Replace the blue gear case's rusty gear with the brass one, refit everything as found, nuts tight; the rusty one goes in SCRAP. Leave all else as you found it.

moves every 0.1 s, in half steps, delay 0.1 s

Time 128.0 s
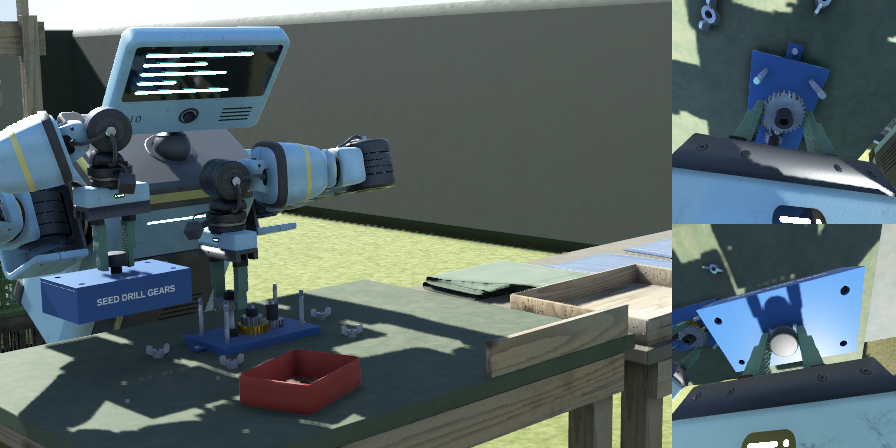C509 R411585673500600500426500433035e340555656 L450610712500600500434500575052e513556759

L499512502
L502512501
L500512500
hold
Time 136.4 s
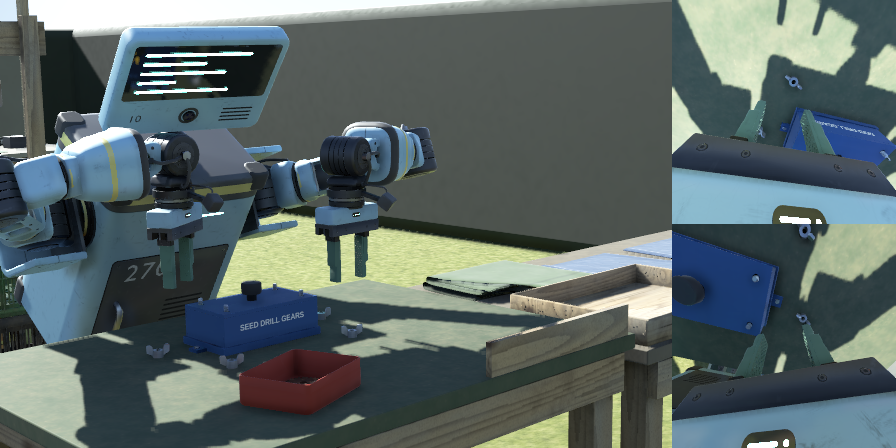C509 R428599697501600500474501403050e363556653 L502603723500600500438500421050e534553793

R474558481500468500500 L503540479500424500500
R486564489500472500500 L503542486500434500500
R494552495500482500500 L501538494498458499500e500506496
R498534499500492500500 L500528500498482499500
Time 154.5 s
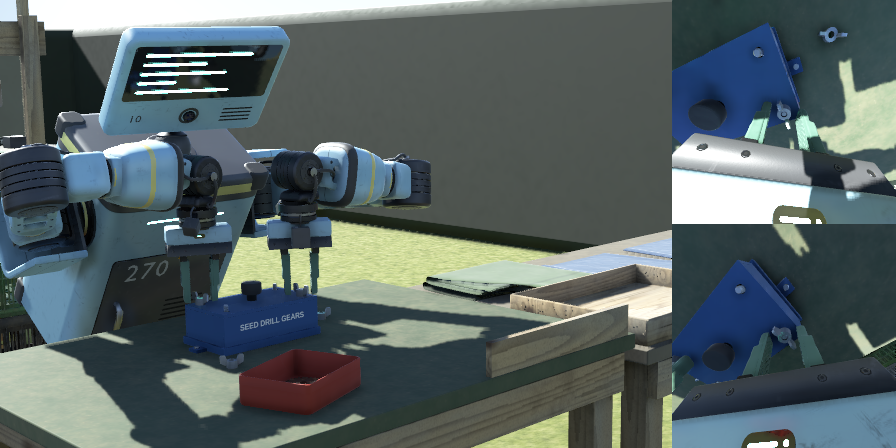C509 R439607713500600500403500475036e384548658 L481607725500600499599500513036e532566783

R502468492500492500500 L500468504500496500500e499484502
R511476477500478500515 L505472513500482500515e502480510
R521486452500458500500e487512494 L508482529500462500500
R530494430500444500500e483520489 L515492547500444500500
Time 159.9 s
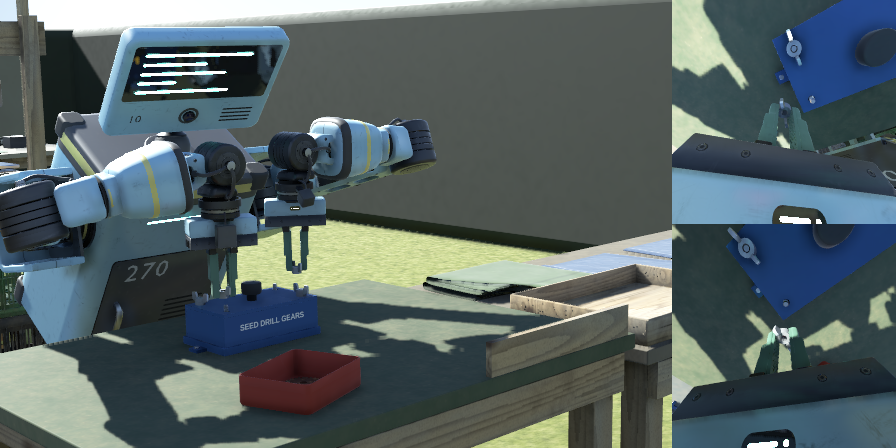C509 R451601691500600500591500541016e384561654 L477601744500600500401500486016e535550798

R492502540501414498500e514510503 L470500474498422499500e480472468
R491506538501418498500e514510503 L471502477498428499500e480478468
R492510530500438500500 L476506482499448502500e484486474
R496514518500462500500 L484508488499468502500
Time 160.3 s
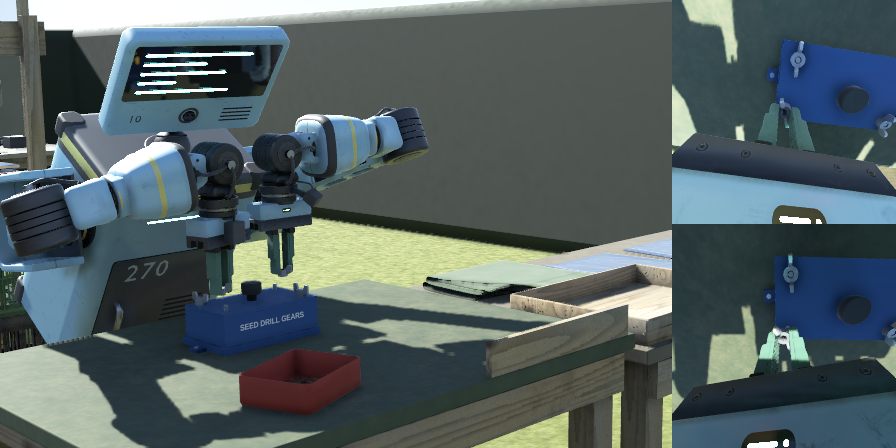C509 R449602700500600500546500589016e388563655 L470602738500600500425500434016e529543789

R498514508500482500500 L494508495500486500500
R499508502 L497506496
R500504500
hold
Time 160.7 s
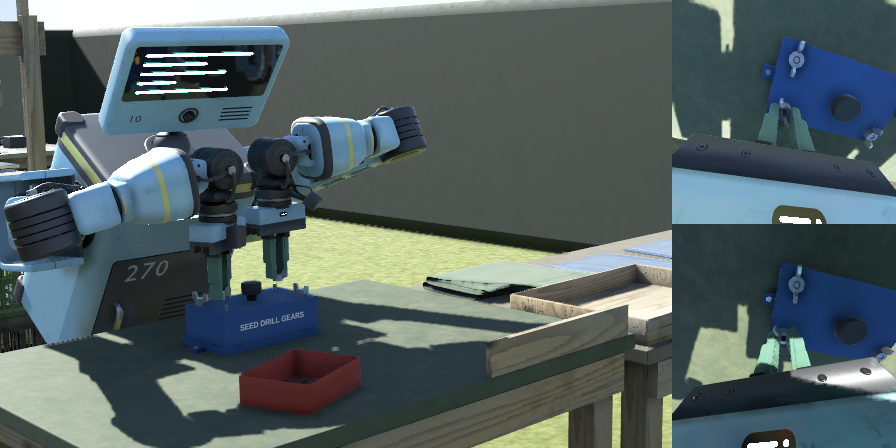C509 R449604701500600500539500592016e388565655 L469603737500600500429500430016e528543788

hold
hold
R508502493 L495504511
R515506487 L490506520
R512508490 L493506514
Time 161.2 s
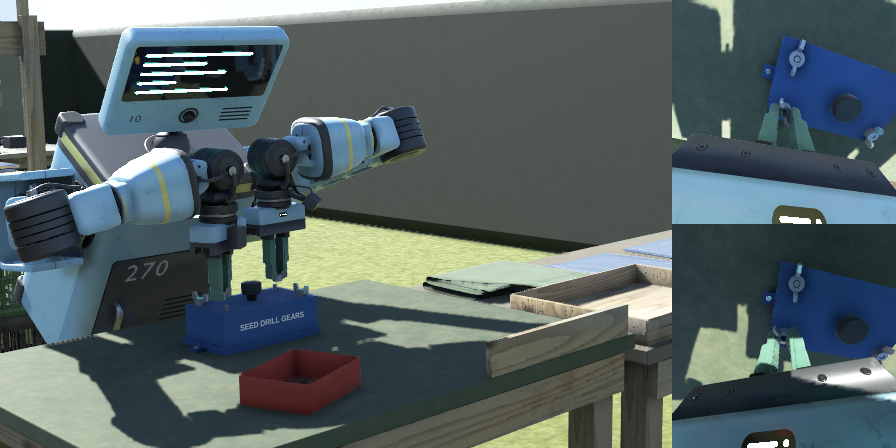C509 R450604701500600500539500592016e388565655 L469604738500600500429500430016e529543788

R506506496 L497506507
R503506499 L499508502
R501508498 L500508500
R500510500 L500508500
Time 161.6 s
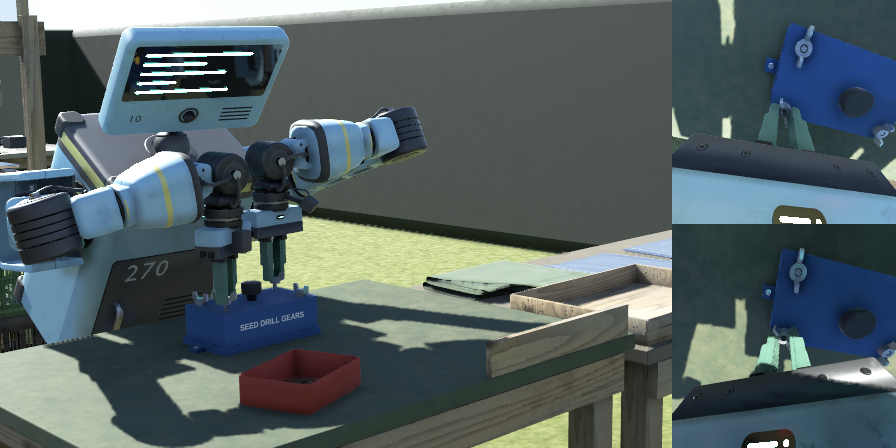C509 R451606699500600500539500592016e389566655 L468605740500600500429500430016e529544788

R500510500 L500510500
R500510500 L500510500
R497508501 L500508500
hold
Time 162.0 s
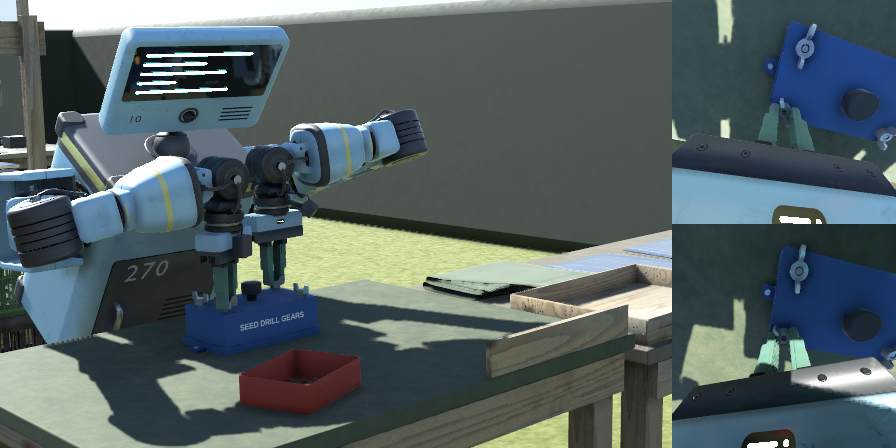C509 R452608699500600499539500592016e389567655 L468607740500600500429500430016e529545788

hold
R497506501502518501500 L503504499500518500500
R497506501502542501500 L503504499500542500500
R497506501501570503500e496492500 L503504499500570500500e504516497
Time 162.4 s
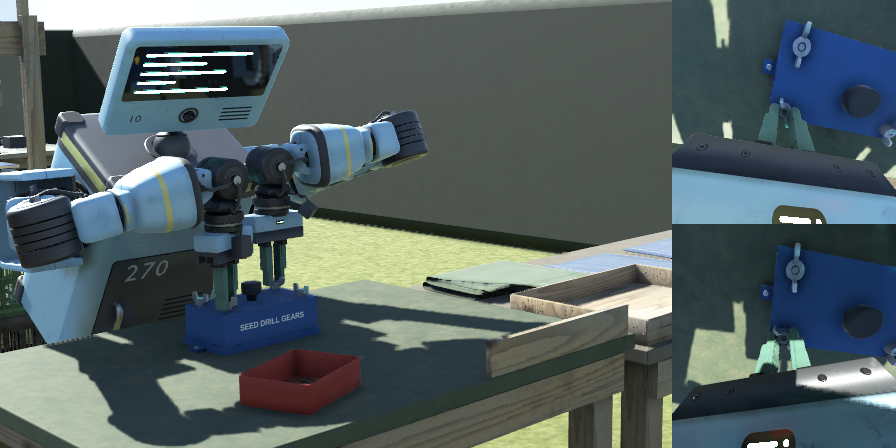C509 R451608699500600500552500585016e389567655 L468607740500600500419500441016e530546787

R497506501501594503500 L503504499500594500500
R497506501501604503500 L503504499500604500500
R497506501501604503500e497488501 L501504498500606500500e503522493
R499506502501606503500 L501504498500606500500
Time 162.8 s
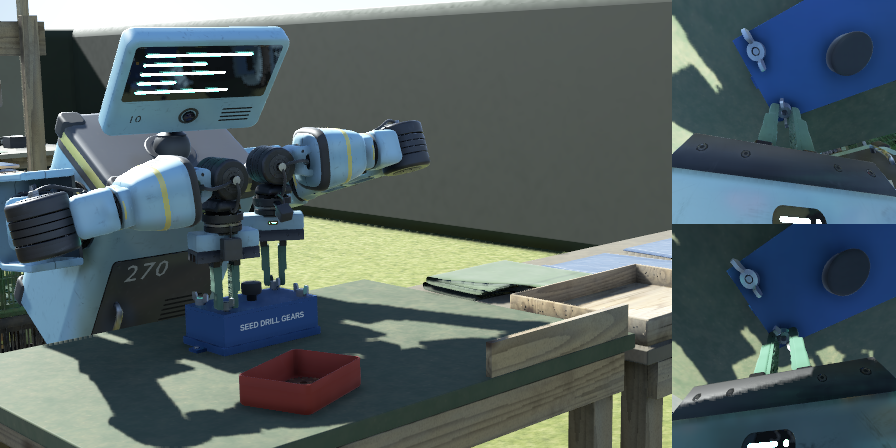C509 R451608699500600500596500528016e388564655 L468607740500600499401500511016e531551787

R499506502501606503500 L501504498500606500500
R499506502501606503500 L499504497501606498500e503522490
R499506502502606501500 L499504497501606498500
R501506503502606501500e498484504 L499506497502606501500
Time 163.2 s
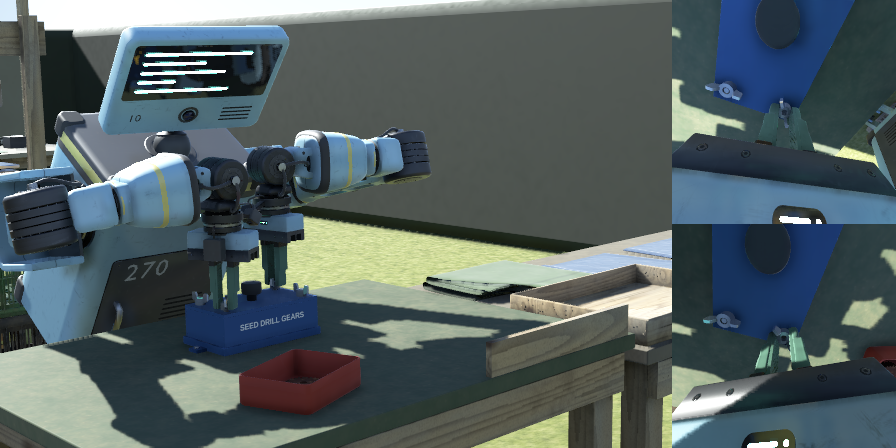C509 R451608699500600500587500451016e387562655 L468607740501600500437501578016e532555785

R501506503501604503500 L498506499502606501500e503520495
R501506503501606503500 L498506499502606501500
R501506503502600501500 L498506499502600501500
R502506501500562500500 L499506502502562501500
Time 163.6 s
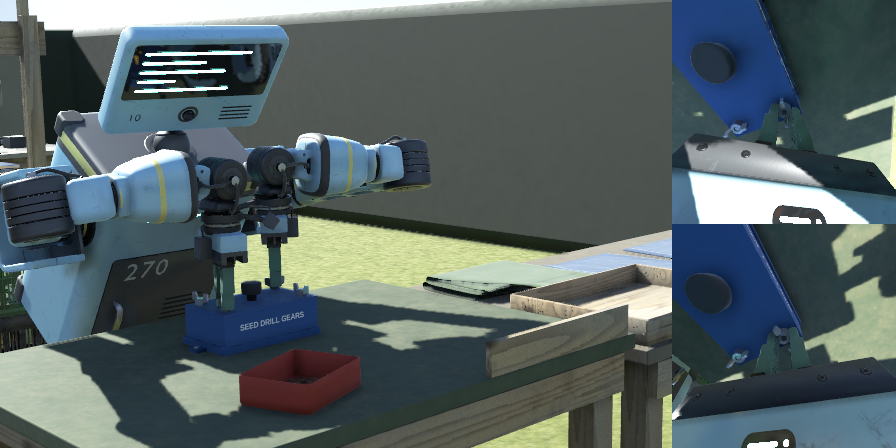C509 R451608699500600500537500407016e387558655 L469607740501600500501500600016e532558785

L499506502502524501500
R502504501502504501500
hold
hold
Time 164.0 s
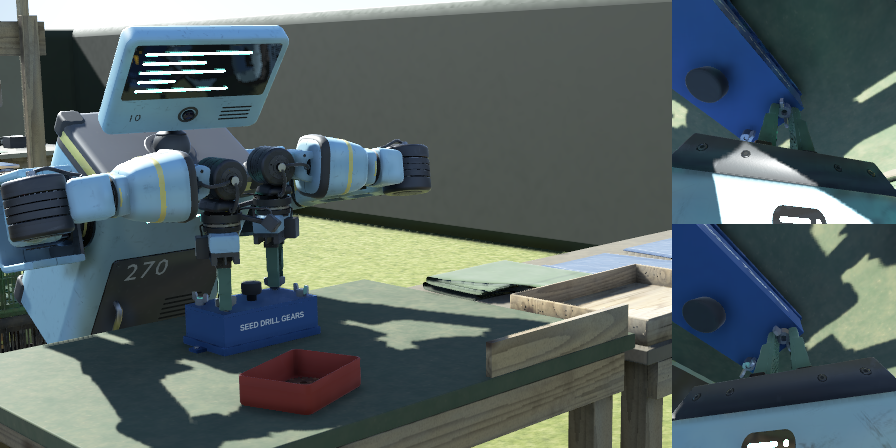C509 R451608699500600500519500402016e387558656 L469607740501600499519501598016e532560784

R502506501500500500528 L499506502500500500528
hold
hold
hold
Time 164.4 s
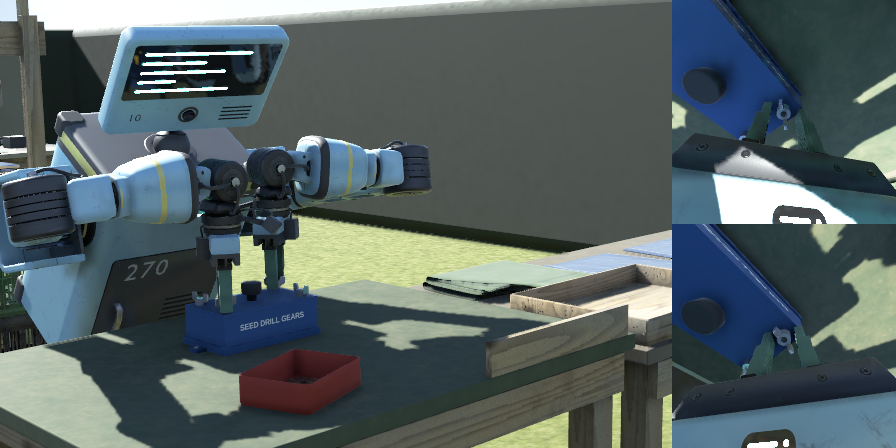C509 R451609699500600499519499402037e387558656 L468608740501600499519501598041e532561784

hold
hold
R504498500 L497498501
R520496505 L479500503
R537494507 L463500509
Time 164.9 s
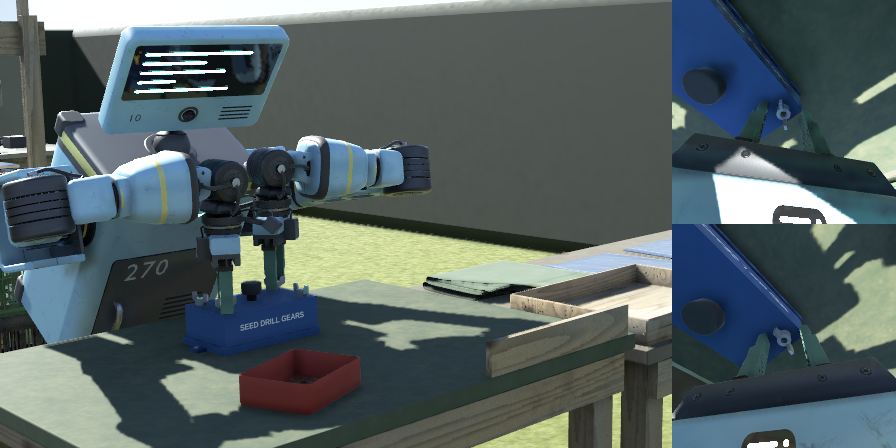C509 R452609699500600500519500402044e389558656 L468608740501600499519501598044e531560783

R543496490 L463500526e488486483
R541500466 L475500543e497488501
R524502451 L496502554e514496527
R501500447 L519500552
